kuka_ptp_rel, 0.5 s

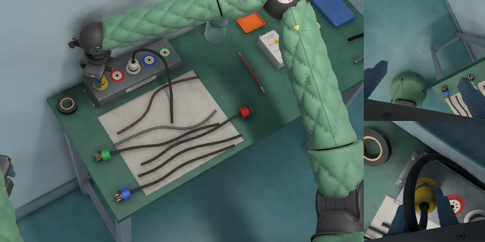R joints -45 129 30 92 117 -69 21, 807 -515 78, 0 0 -100, 0 -100 0, 30. L joints 116 16 -98 70 -67 98 -125, 875 -34 318, 0 0 -100, 0 -100 0, 110. Torso joints 528. Camera 504 235 1424, 2 -45 -89, -97 -22 9

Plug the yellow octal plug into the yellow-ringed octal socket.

R: PTP_REL {A1 -1.21, A2 0.02, A3 -0.13, A4 -0.02, A5 -0.37, A6 1.18, A7 0.07}
R: GRIP(0.1)
L: PTP_REL {A1 -0.08, A2 -0.15, A3 -0.03, A4 -0.27, A5 -0.02, A6 0.05, A7 -0.12}
